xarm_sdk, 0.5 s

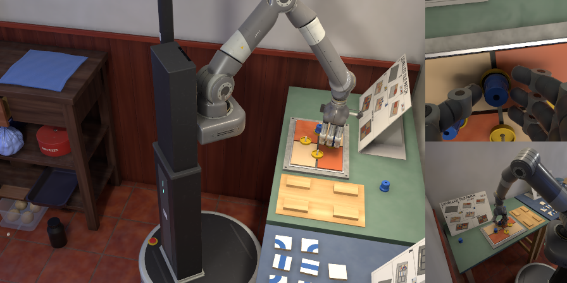R 534 -137 59, 0 0 -100, -71 -71 0, 37, tips 0 -31 176, 30 28 178, 0 29 178, -30 28 178. Base. Camera -595 -1475 1390, 31 71 -63, 92 -40 1
arm.set_servo_cartesian([534.4, -136.9, 58.9, 180.0, 0.1, -44.8])
arm.set_gripper_position(205)
arm.move_thumb(0.0, -30.8, 176.0)
arm.move_index(30.3, 28.1, 178.1)
arm.move_middle(0.0, 29.1, 177.9)
arm.move_ring(-30.3, 28.3, 178.1)
base.move(0.0, 0.0, 0.0)

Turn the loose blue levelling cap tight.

arm.set_servo_cartesian([532.2, -140.2, 59.4, 179.8, 0.0, 14.6])
arm.move_thumb(0.0, -31.5, 175.7)
arm.move_index(30.3, 27.6, 177.5)
arm.move_middle(0.0, 28.9, 177.8)
arm.move_ring(-30.3, 27.8, 177.5)
